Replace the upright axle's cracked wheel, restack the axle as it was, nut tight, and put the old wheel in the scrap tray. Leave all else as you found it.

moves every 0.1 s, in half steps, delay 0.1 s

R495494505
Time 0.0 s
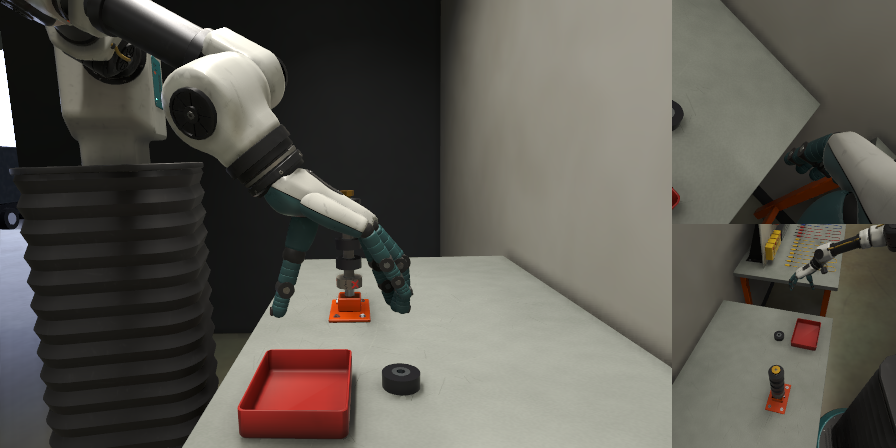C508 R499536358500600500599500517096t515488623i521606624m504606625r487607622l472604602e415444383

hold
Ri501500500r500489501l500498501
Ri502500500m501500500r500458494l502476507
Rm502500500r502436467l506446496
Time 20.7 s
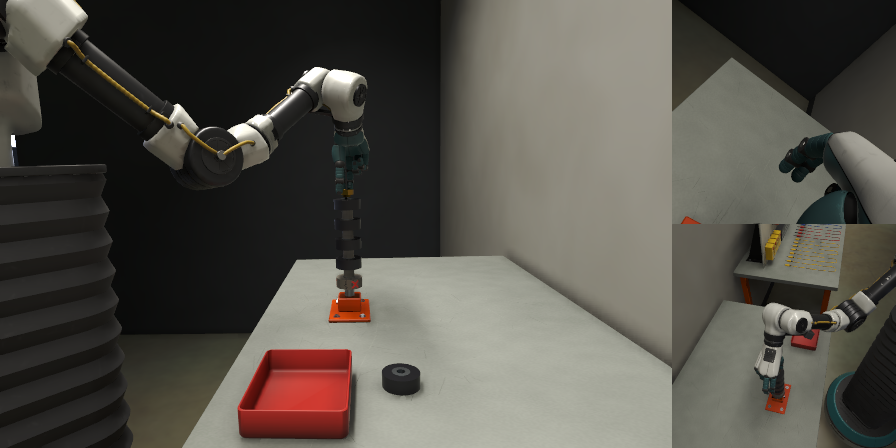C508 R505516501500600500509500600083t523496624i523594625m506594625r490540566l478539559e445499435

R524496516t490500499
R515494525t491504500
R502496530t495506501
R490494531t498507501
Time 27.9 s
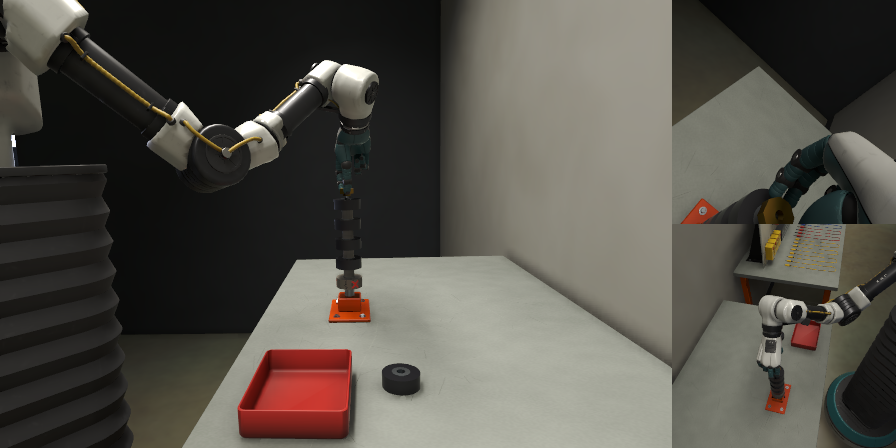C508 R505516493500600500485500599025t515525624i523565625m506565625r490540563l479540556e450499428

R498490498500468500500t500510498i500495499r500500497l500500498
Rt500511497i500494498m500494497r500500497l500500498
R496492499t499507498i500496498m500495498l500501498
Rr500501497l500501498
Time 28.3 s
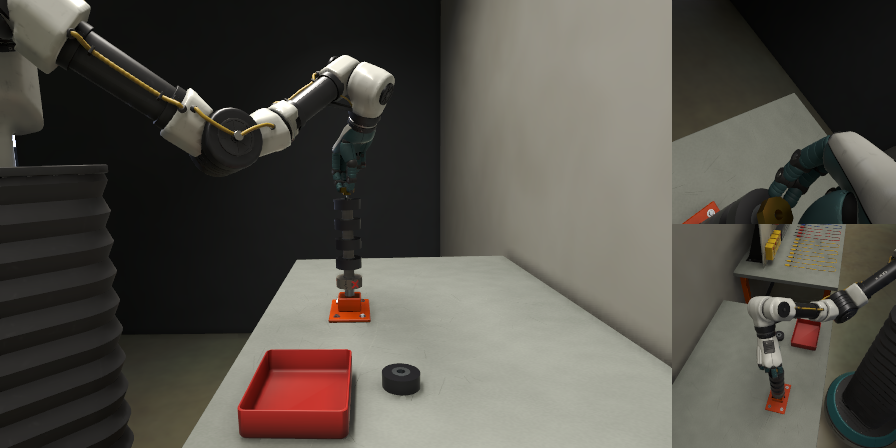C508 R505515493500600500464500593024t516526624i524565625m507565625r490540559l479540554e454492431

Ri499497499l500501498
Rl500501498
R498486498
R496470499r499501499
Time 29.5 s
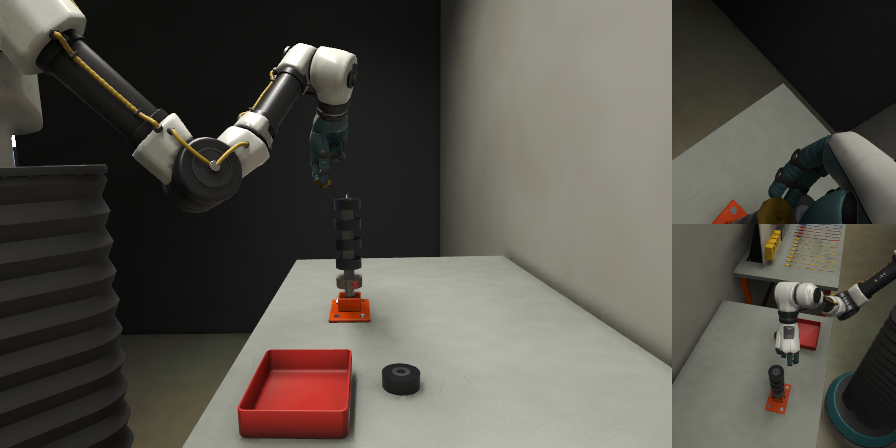C508 R491511480501600500485500599024t516526624i524564625m506565625r490543556l478542551e449505416

R459594468500530502500m500492497
R464602473500528500500
R466604474498528500500
R466604474498528500500
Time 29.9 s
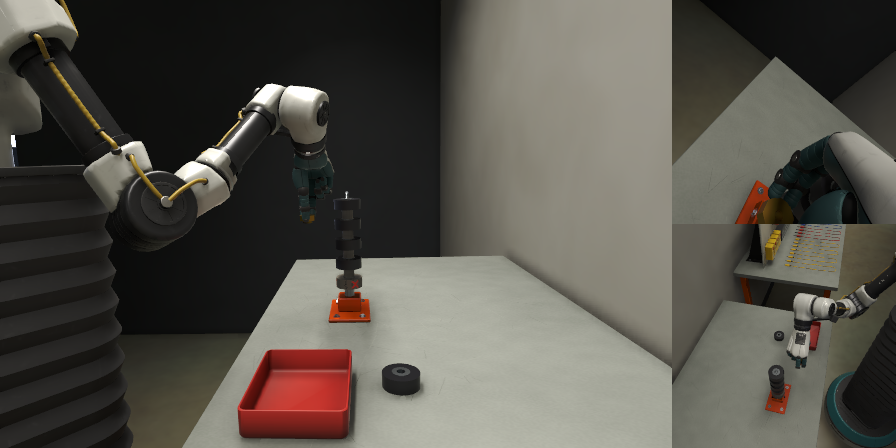C508 R483530474500600501505499600024t516525624i524563626m506564625r490543556l478542551e436516402

R466602474500528500500
R468604474500528498500
R470604475500526498500
R471606477500524498500
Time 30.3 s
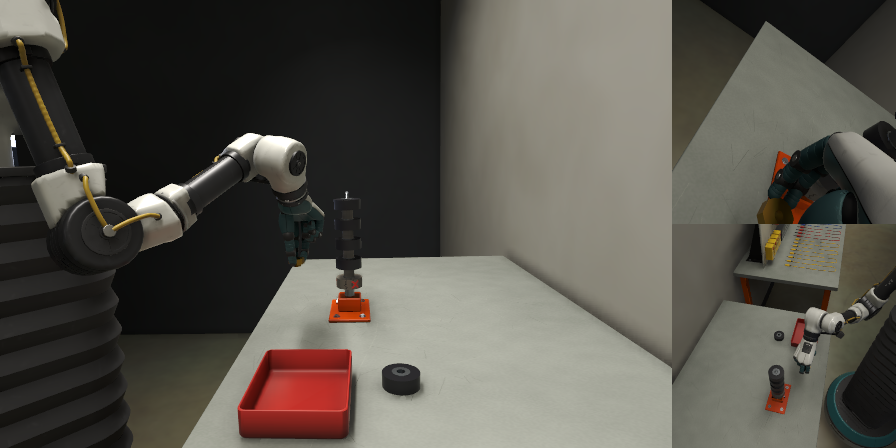C508 R477551468500600500524500597024t516525624i524563626m506564625r490543556l478542551e419523394

R478606482500518500500
R486604491500512500500
R493590497
R496572501
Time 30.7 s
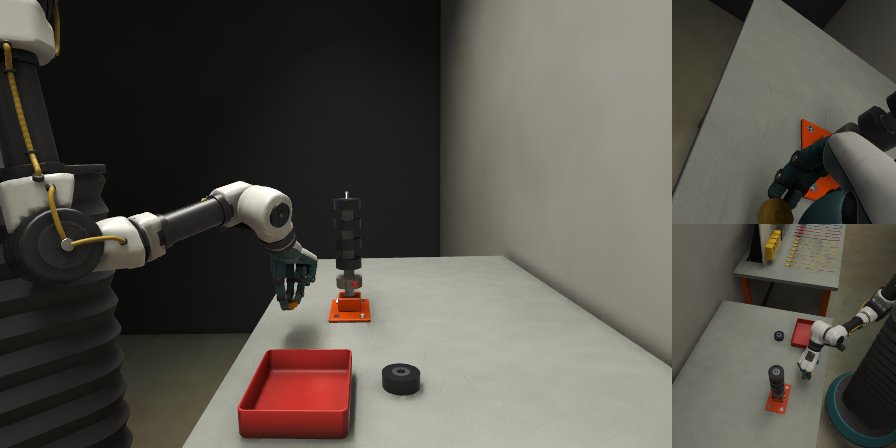C508 R474572465499600500535500594024t516525624i524563626m506564625r490543556l478542551e407525391

R498548500
R498530500
R498516500t500507499i499497499m500496499
Rt500501500i500499500m500499500
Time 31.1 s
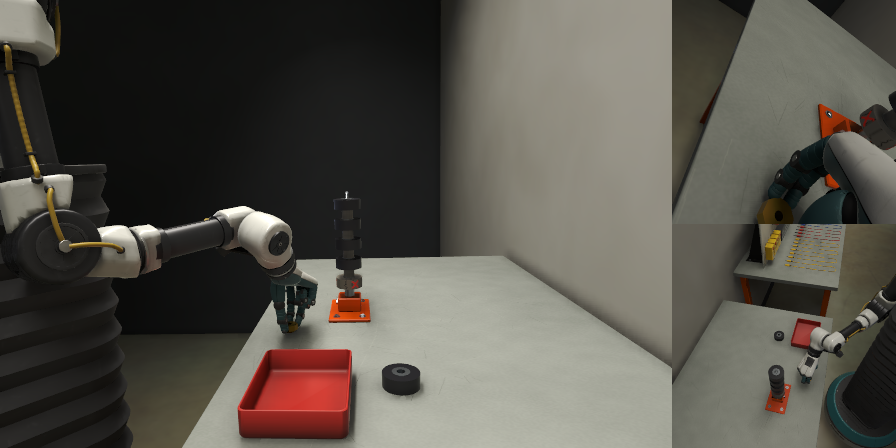C508 R474582465500600500535500594024t516525624i524563626m506564625r490543556l478542551e406526393

Rt500498500i500502500m500502500
Rt500496500i500505500m500504500
Rt500491500i500513500m500511500r500499502l500499501
Ri500511500m500510500r501497503l501497503
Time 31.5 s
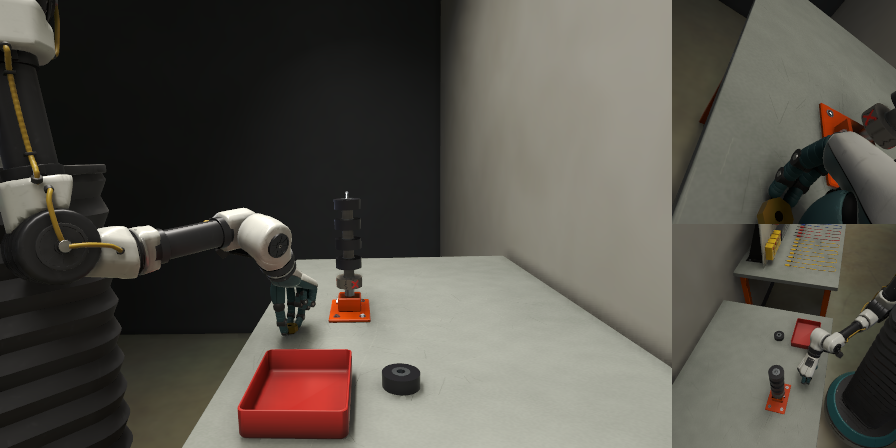C508 R474582465500600500535500594030t515522625i524567626m506567626r490543556l478542551e405526393

Rt500497500i500507500m500506500r500498506l501498505
Rt500501500i500501500r500499504
Rl500500502
Rr500500502l500500502
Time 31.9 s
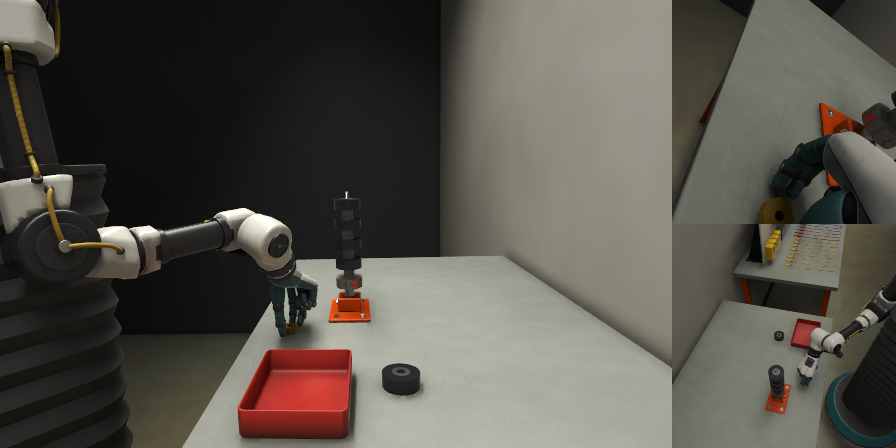C508 R474582465500600500535500594043t516518625i524575626m506575626r490540562l478539556e405526393

Rr500500502
Rr500500502
Rr500500502l501500502
Rr500500502
Rr500500502
Rl500500501
hold
R500498502
R503498504
hold
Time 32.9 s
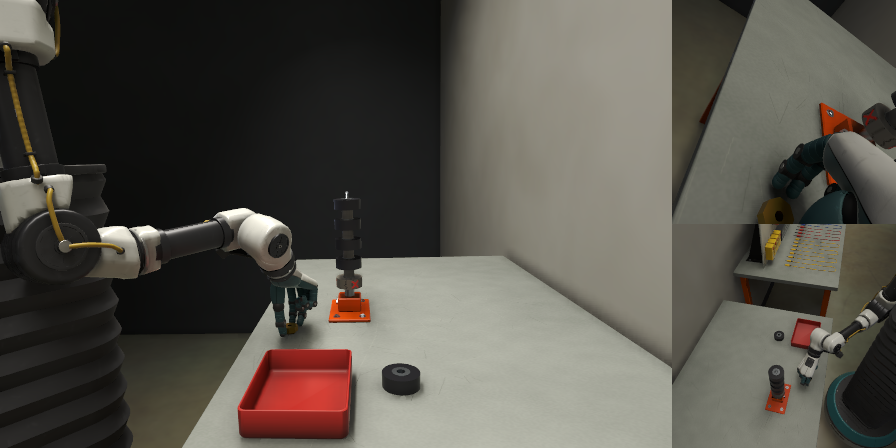C508 R474582465500600500535500594043t516518625i524575626m506575626r490540566l479539559e405526393

R500498502
hold
hold
R498478500
R498456500t499495500i500505500m500506500
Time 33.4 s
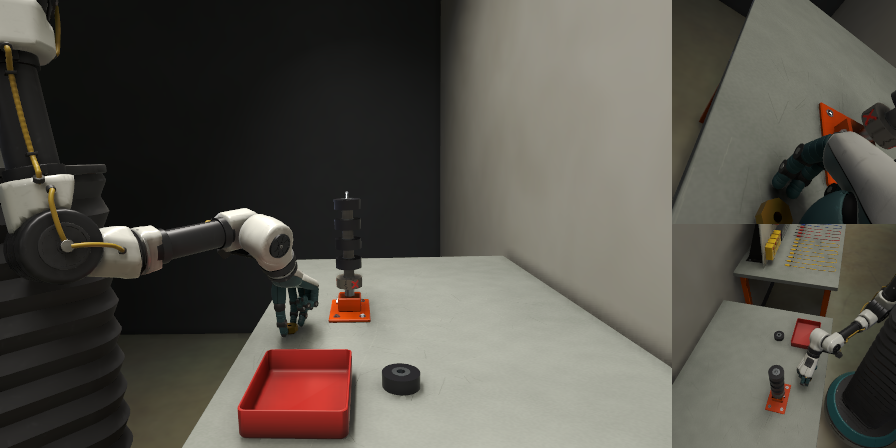C508 R474582465500600500535500594043t516518625i524575626m506575626r490540566l479539559e406526393

R502428502500502500500t499485500i500515500m500516500
R507412503500508502500
R515410505501516506500
R524418509504524511500
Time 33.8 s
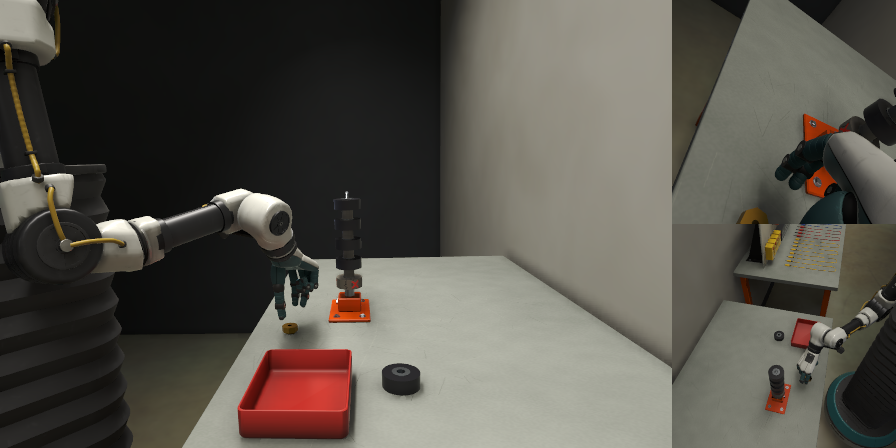C508 R475571465500600501537499593067t515506625i524588626m506588626r490540566l479539559e407525392

R533420512507532513500
R537418511509536514500
R535422509509538514500
R528430509511536514500
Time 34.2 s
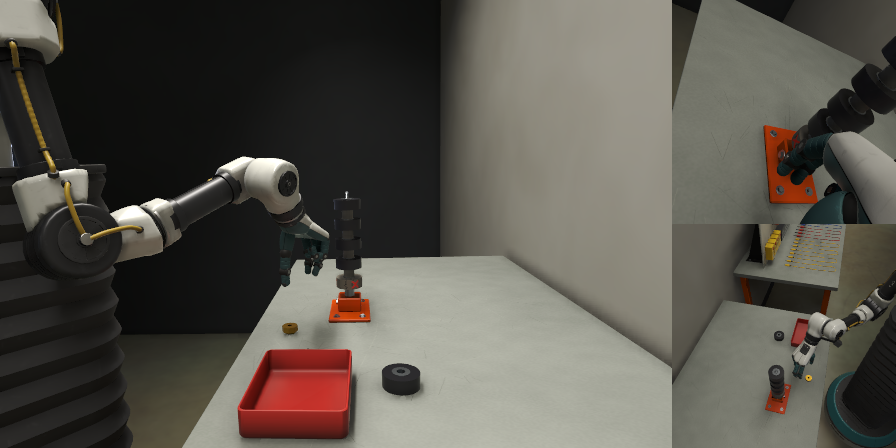C508 R480555467492600506554499584073t514503625i524590626m506591626r490540566l479539559e414524393

R518450507513536514500
R507468505515536515500
R502484502515536515500
R504486501517534515500
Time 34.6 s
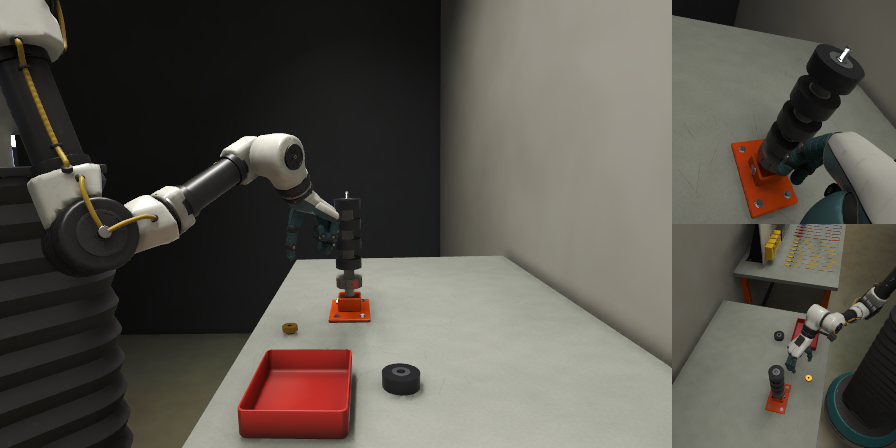C508 R485545469485597517573500568073t514503625i524590626m506591626r490540566l479539559e418523393

R519476502517534513500
R538460507517536511500
R560442512516538507500
R573432516515538505500
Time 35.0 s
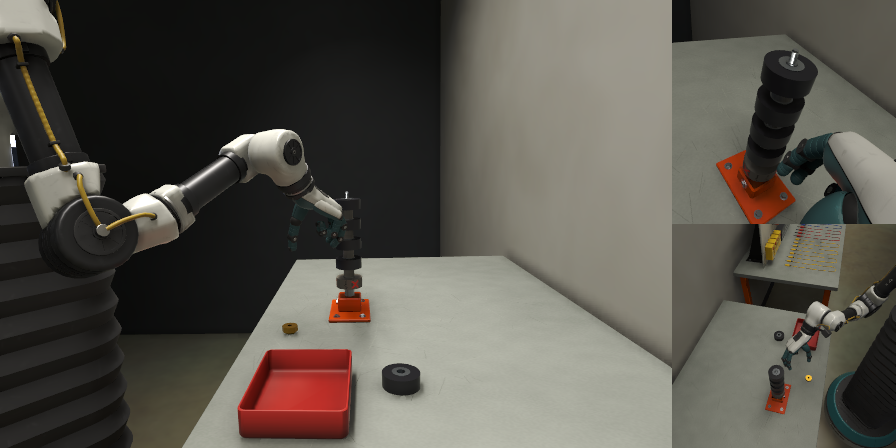C508 R488540470482593532587500548073t514503625i524590626m506591626r490540566l479539559e420522391

R575426519515536505500
R568430525513534503500
R549446539511526502500
R528464556508518500500
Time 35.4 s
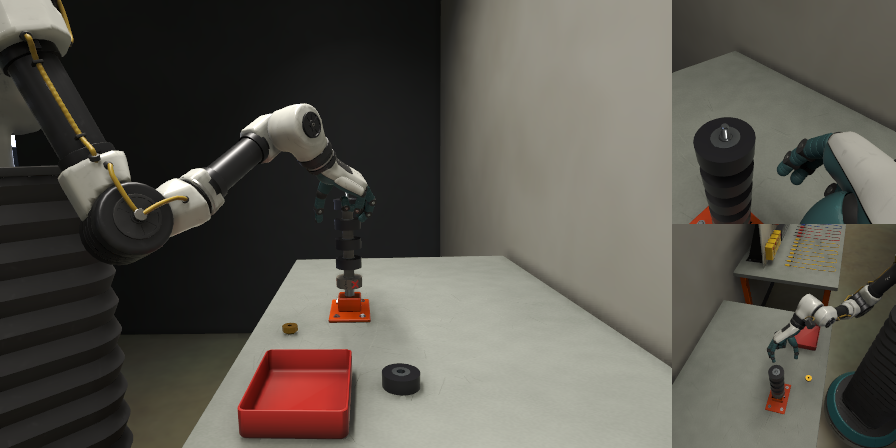C508 R503527474488588545597500526073t514503625i524590626m506591626r490540566l479539559e430519397

R508482568504510499500
R494494573
R488500564
R490500549
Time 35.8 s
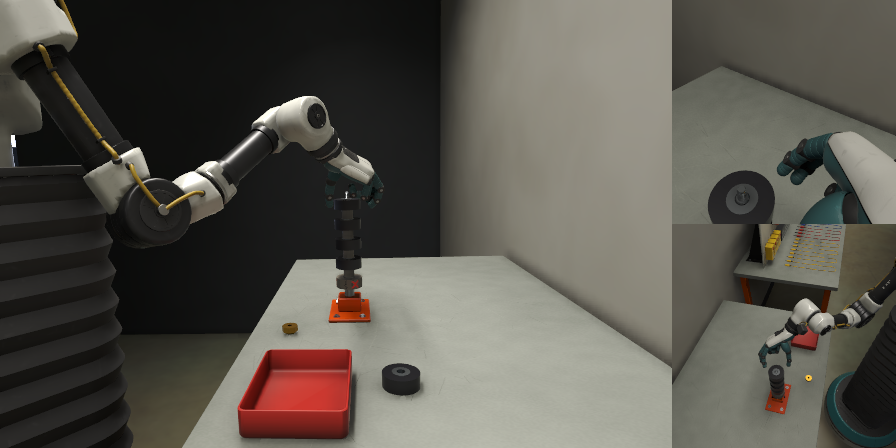C508 R506523486491587549599500517073t514503625i524590626m506591626r490540566l479539559e429518414

R493498526
hold
hold
hold
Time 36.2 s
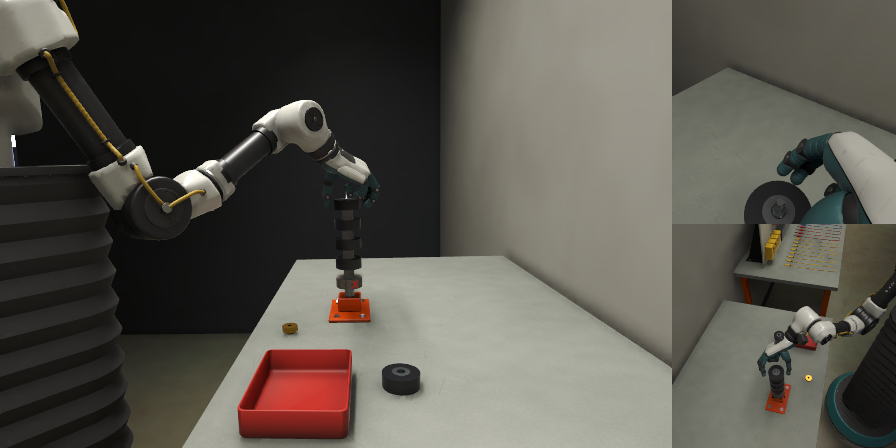C508 R505523493492587549599500517073t514503625i524590626m506591626r490540566l479539559e427517421

hold
hold
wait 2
R494496499
R493496497t501504500i500495500m500494500
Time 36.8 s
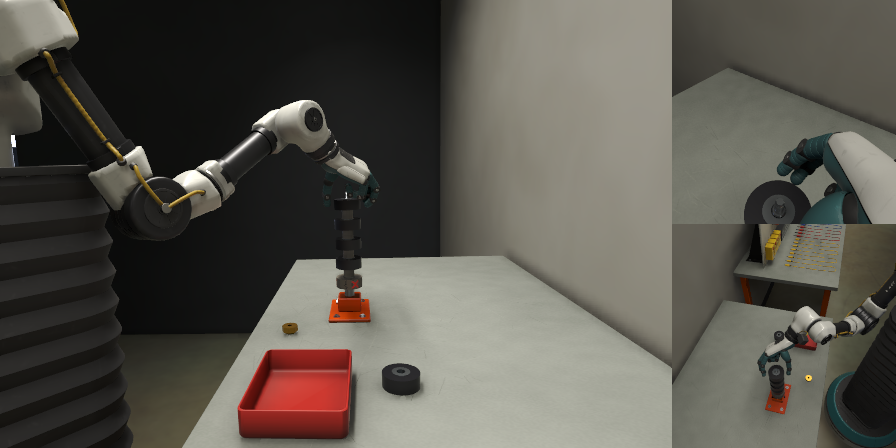C508 R505523493492587549599500517073t514503625i524590626m506591626r490540566l479539559e427517421

Rt501510500i500489500m500488500
Rt500511500m500488500
Rt500510500i500491500m500495500
Rt500498500i500500499
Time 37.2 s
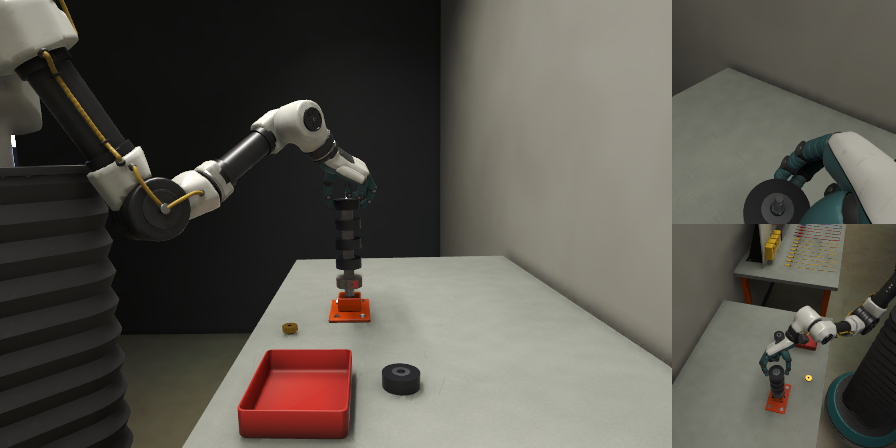C508 R505523492492587549599500517055t515512625i524581626m506582626r490540566l479539559e426517421

Rt500502500i499498500m500497499r500500499l500500499
Rt501508499i499496499m500494498r500500497l501500497
Rt501513499i499493500m500493498
R496494499r500500497
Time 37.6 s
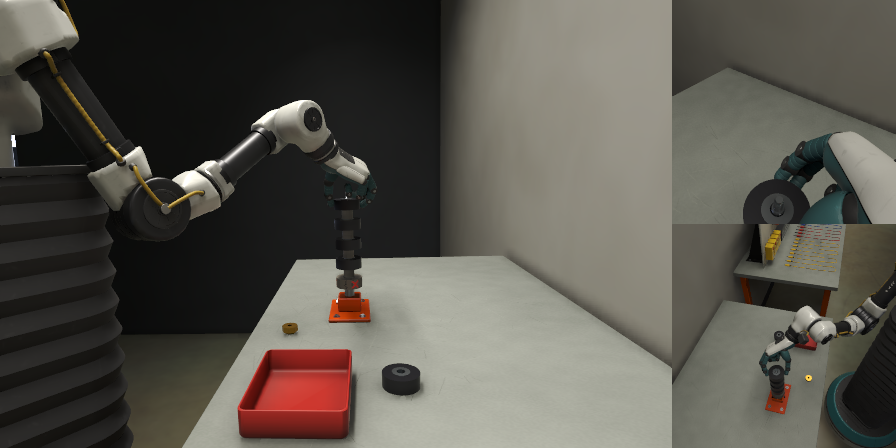C508 R505523492492587549599500517053t515513625i524581625m506581625r490540564l479539558e426517421

R496478499t500513498i500491499m500490498r500500497l501501497
R498456500
R498430500r500500497
R497420496i499492499r500501497l500500498
